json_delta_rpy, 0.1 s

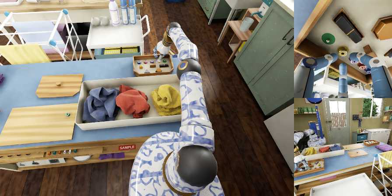R 773 -8 45, 22 25 -94, -30 94 17, 24, tips 0 -22 147, 22 13 146, -11 7 146. Base. Camera 10 144 738, 54 -5 -84, -10 -100 0

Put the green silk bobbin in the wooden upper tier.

{"arm": {"position": {"x": 0.1, "y": 0.1, "z": 11.9}, "grip": 0.23, "thumb": {"thumb_x": 0.0, "thumb_y": -1.4, "thumb_z": -0.5}, "middle": {"middle_x": -4.9, "middle_y": 3.0, "middle_z": 0.0}}}
